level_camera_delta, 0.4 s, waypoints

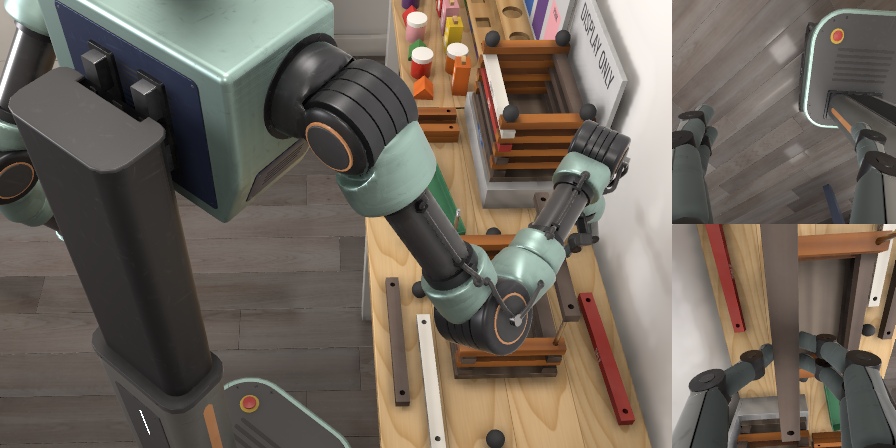R 376 1040 809, -3 100 0, -100 -3 -2, 17, tips 0 -16 145, 12 19 146, -12 19 146. L -434 1367 911, 0 100 0, 78 0 -63, 126, tips 0 75 145, 12 -74 147, -12 -74 147. Base. Camera 2044, 1 77 64, 100 -1 0

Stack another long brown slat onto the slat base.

R502515504500500500485t500527486i500476489m500476490 L500500499500500500500
